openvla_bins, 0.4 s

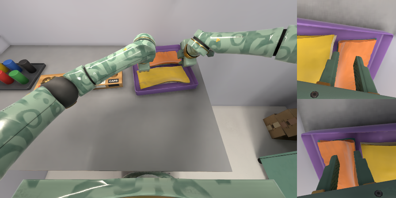R 169 -209 627, -8 -6 100, 14 99 7, 27. L -34 -181 608, -9 -6 99, -13 -99 -7, 27. Base. Head 0 57. Camera 1266, 0 -54 -84

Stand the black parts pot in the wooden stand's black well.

131 131 99 93 132 125 68 129 129 99 94 133 125 61 128 128 128 128 128
